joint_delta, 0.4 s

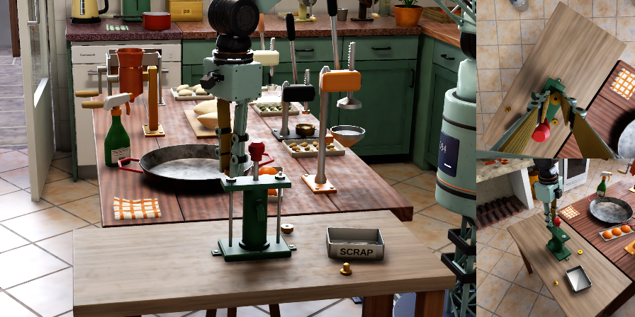R joints -27 52 72 0 55 3, 879 435 984, 0 0 -100, 41 -91 0, 30. Torso joints 160. Camera 1190 2127 1562, -18 -93 -31, -98 18 1

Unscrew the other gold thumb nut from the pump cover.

R500500500500500310512
